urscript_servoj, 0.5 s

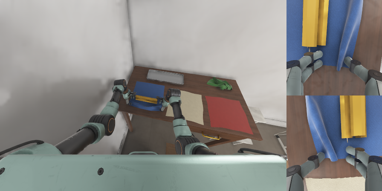R joints 14 -5 80 6 -86 14, 527 -154 819, 13 20 -97, 97 -23 8, 46, tips 0 -29 144, 12 33 147, -12 34 147. L joints 33 -8 51 7 -82 -9, 586 109 818, 2 -23 -97, -98 20 -7, 47, tips 0 30 144, 12 -33 147, -12 -34 147. Torso joints 808. Base. Head 0 55. Camera 126 0 1558, 57 0 -82, 0 -100 0
servoj([0.2502, -0.0932, 1.3907, 0.1053, -1.5069, 0.2449]) # right
rq_move(162) # right
set_thumb([0.000, -0.029, 0.144]) # right
set_index([0.012, 0.033, 0.147]) # right
set_middle([-0.012, 0.034, 0.147]) # right
servoj([0.5792, -0.1373, 0.8903, 0.1185, -1.4335, -0.1489]) # left
rq_move(161) # left
set_thumb([0.000, 0.030, 0.144]) # left
set_index([0.012, -0.033, 0.147]) # left
set_middle([-0.012, -0.034, 0.147]) # left
set_torso([0.808])
set_base([0.000, 0.000, 0.0000])
set_head([0.0010, 0.9590])

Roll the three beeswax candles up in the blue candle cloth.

servoj([0.2243, -0.1006, 1.4118, 0.0975, -1.5051, 0.2436]) # right
rq_move(223) # right
set_thumb([0.000, -0.013, 0.141]) # right
set_index([0.012, 0.017, 0.144]) # right
set_middle([-0.012, 0.017, 0.144]) # right
servoj([0.5423, -0.1374, 0.9359, 0.1160, -1.4454, -0.1517]) # left
rq_move(221) # left
set_thumb([0.000, 0.013, 0.141]) # left
set_index([0.012, -0.018, 0.144]) # left
set_middle([-0.012, -0.018, 0.144]) # left
set_base([0.000, 0.000, 0.0002])
set_head([0.0021, 0.9588])
